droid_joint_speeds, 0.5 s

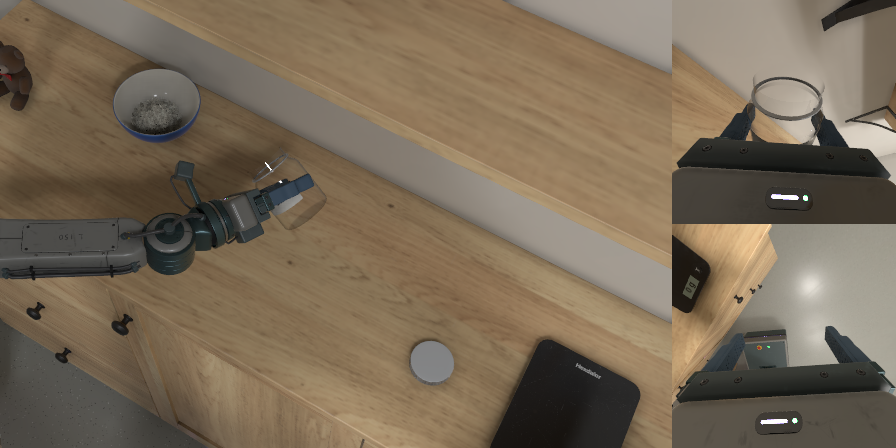R joints 48 0 68 0 -116 0, 725 -239 1084, 0 0 -100, 0 -100 0, 110. L joints -19 31 106 -61 -28 -32, 525 481 1007, 94 33 -8, 25 -51 82, 77. Torso joints 916. Camera 350 -170 2036, 18 48 -86, 96 -26 6

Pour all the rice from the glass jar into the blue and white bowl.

[0.00, 0.00, 0.00, 0.00, 0.00, 0.00, 0.00, 0.19, -0.37, -0.04, 0.44, 0.03, -1.48, 0.39, 0.000]
